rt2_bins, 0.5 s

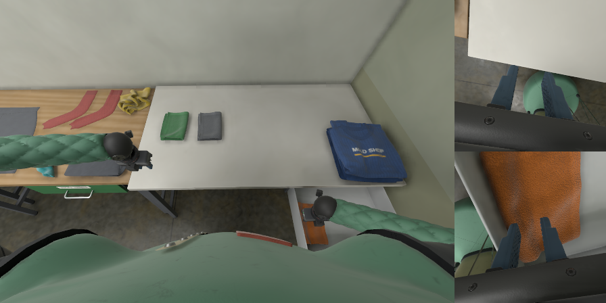R 306 -389 782, 1 -10 -99, 0 -99 10, 27. L 476 344 992, 17 0 -99, 0 -100 0, 32. Base. Head 0 58. Camera 126 0 1675, 53 0 -85, 0 -100 0

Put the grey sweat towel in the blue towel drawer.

0 135 129 184 146 128 128 183 128 128 128 128 128 128 180 128 128 128 128 128
